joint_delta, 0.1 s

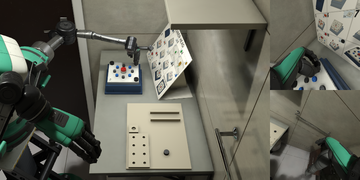R joints 129 49 -61 85 -95 116 -147, 439 -272 547, 0 0 -100, 100 0 0, 96, tips 15 -12 123, 21 106 124, 4 106 125, -13 107 122, -28 104 102. L joints 90 86 -93 84 53 -84 96, 420 657 93, -1 0 -100, 5 -100 0, 16, tips 18 -31 124, 23 -63 125, 6 -61 125, -10 -40 63, -21 -40 56. Torso joints 266. Base. Camera 665 -671 1154, -13 71 -69, 98 19 1

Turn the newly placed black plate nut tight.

Rt500500500 L488564508555504622348484t499479492i498511496m500509496r500500498l500500499 B500500500
